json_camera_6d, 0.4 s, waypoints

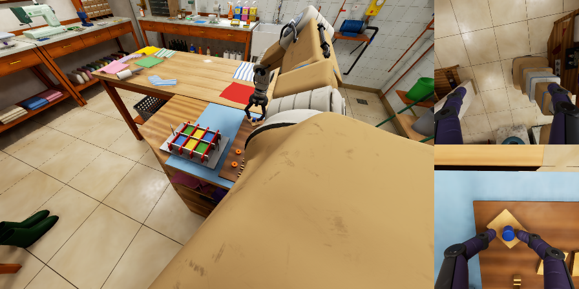R 205 -148 807, 0 64 77, 92 31 -26, 32, tips 0 -25 146, 0 23 146. L -442 307 39, 0 64 77, 50 -66 55, 126, tips 0 75 146, 0 -74 147. Base. Head -60 50. Camera 566, 0 -64 -77
{"right": {"position": [0.205, -0.148, 0.807], "rotation": [0.403, -0.705, 0.583, 0.915, 0.310, -0.258], "gripper": 0.032, "thumb": [0.000, -0.025, 0.146], "index": [0.000, 0.023, 0.146]}, "left": {"position": [-0.442, 0.307, 0.039], "rotation": [-0.866, -0.385, 0.321, 0.501, -0.665, 0.554], "gripper": 0.126, "thumb": [0.000, 0.075, 0.146], "index": [0.000, -0.074, 0.147]}, "base": [0.000, 0.000, 0.000], "head": [-1.045, 0.874]}

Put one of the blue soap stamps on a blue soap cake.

{"right": {"position": [0.205, -0.147, 0.807], "rotation": [0.397, -0.699, 0.594, 0.918, 0.305, -0.254], "gripper": 0.024, "thumb": [0.000, -0.020, 0.146], "index": [0.000, 0.019, 0.146]}, "left": {"position": [-0.442, 0.307, 0.038], "rotation": [-0.866, -0.384, 0.321, 0.501, -0.666, 0.553], "gripper": 0.126, "thumb": [0.000, 0.075, 0.146], "index": [0.000, -0.074, 0.147]}, "base": [0.000, 0.000, 0.000], "head": [-1.030, 0.873]}
